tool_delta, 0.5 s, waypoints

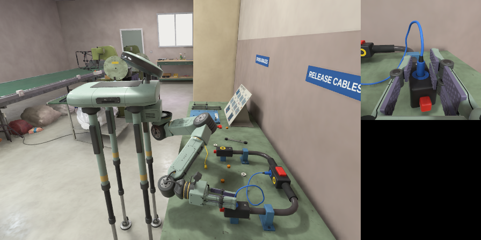R 173 529 567, 96 0 -29, -29 -2 -96, 30. Base. Camera 633, -1 36 93, 100 2 0

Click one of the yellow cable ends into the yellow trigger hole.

R511495473496495510500 B500500500
